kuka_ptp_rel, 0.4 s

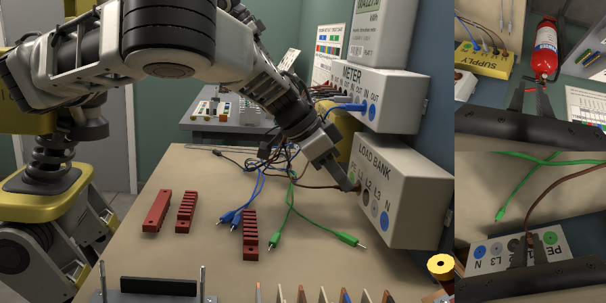R joints 113 43 -121 110 57 -59 85, 554 -195 87, 66 -5 -75, 8 100 0, 12. L joints 137 72 -111 112 89 -74 35, 483 326 266, 64 -5 -77, 8 100 0, 21. Torso joints 355. Base. Camera 305 -764 334, 6 95 -32, 100 -4 4

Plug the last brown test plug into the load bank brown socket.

R: PTP_REL {A1 0.02, A2 0.01, A3 0.04, A4 -0.08, A5 0.35, A6 0.04, A7 -0.26}
R: GRIP(26.7)
SET_base({forward -0.4, left 0.0, turn_left -0.03})
